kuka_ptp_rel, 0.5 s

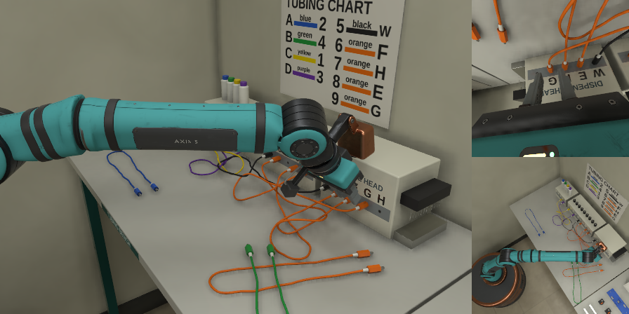R joints 43 33 60 25 58 -44, 862 -645 950, 61 -8 -79, 12 99 0, 27. Camera 197 -1045 1384, 61 68 -42, 73 -68 -3

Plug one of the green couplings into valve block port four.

PTP_REL {A1 5.84, A2 -0.66, A3 1.02, A4 10.08, A5 26.07, A6 -40.83}
